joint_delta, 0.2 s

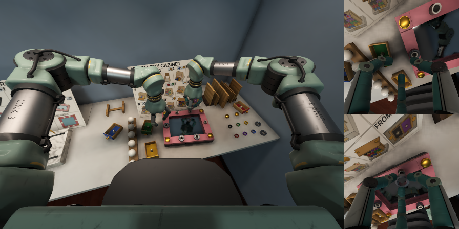R joints 95 21 -107 80 -109 91 -10, 569 -111 896, 0 0 -100, -77 -64 0, 26, tips 0 -20 147, 19 11 145, -18 11 146. L joints 99 23 -108 105 -111 87 -20, 466 71 903, 0 -1 -100, 26 -97 1, 44, tips 0 30 146, 26 -15 147, -26 -15 147. Torso joints 349. Base. Head 0 50. Camera 104 0 1379, 64 0 -77, 0 -100 0

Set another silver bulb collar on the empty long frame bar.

R469496496493486473514485t500507497i493496497m508495497 L500500500500500500500501t500500500i500500500m500500500 B500500500 E499500
